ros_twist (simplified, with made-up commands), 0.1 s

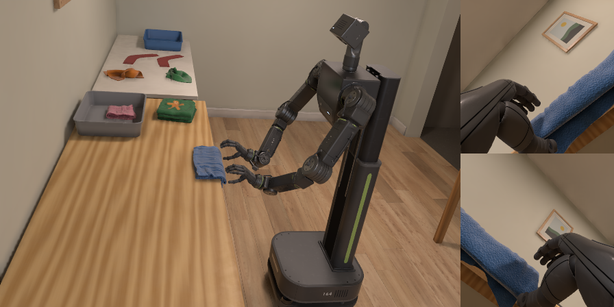R 540 -119 3, 96 -1 -28, 28 -1 96, 54, tips 12 6 104, 18 72 105, 3 73 105, -11 73 102, -23 74 92. L 541 93 -3, 96 -1 -28, -28 0 -96, 53, tips 12 -7 104, 18 -72 105, 4 -72 105, -11 -73 102, -23 -75 92. Base. Camera 847 1742 964, -16 -88 -46, -99 13 10

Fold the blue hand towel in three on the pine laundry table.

right_twist: {linear: {x: -0.002, y: 0.002, z: -0.015}, angular: {x: 0.02, y: -0.20, z: 0.00}}
right_gripper: {position: 0.056}
right_thumb: {thumb_x: 0.000, thumb_y: -0.018, thumb_z: 0.000}
right_index: {index_x: 0.005, index_y: 0.015, index_z: -0.001}
right_middle: {middle_x: 0.000, middle_y: 0.017, middle_z: 0.002}
right_ring: {ring_x: 0.000, ring_y: 0.017, ring_z: 0.000}
right_little: {little_x: -0.001, little_y: 0.014, little_z: 0.000}
left_twist: {linear: {x: 0.017, y: -0.005, z: 0.004}, angular: {x: -0.03, y: -0.08, z: 0.00}}
left_gripper: {position: 0.053}
left_thumb: {thumb_x: 0.000, thumb_y: 0.000, thumb_z: 0.000}
left_index: {index_x: 0.000, index_y: 0.000, index_z: 0.000}
left_middle: {middle_x: 0.000, middle_y: 0.000, middle_z: 0.000}
left_ring: {ring_x: 0.000, ring_y: 0.000, ring_z: 0.000}
left_little: {little_x: 0.000, little_y: 0.000, little_z: 0.000}
cmd_vel: {linear: {x: 0.000, y: 0.000}, angular: {z: 0.00}}
